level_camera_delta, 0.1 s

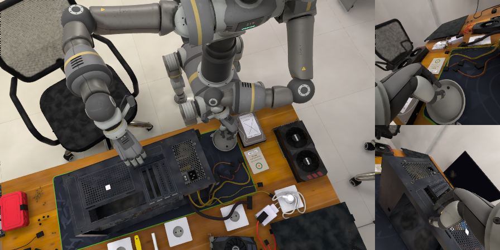R -153 828 231, 0 100 0, 61 0 -79, 17, tips 13 25 104, 18 54 105, 3 54 105, -10 54 102, -23 57 92. L 152 1101 372, -11 96 -27, -90 2 44, 1, tips 13 -29 103, 14 -49 104, 5 -37 62, -8 -34 55, -18 -33 49. Camera 1163, 0 93 36, 100 0 0

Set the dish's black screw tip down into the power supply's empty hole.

R500504500500500500502t500498500i500500500m500500500r500500500l500500500 L499502500498481500499t499503501i499496501m500500501r500500501l500500501
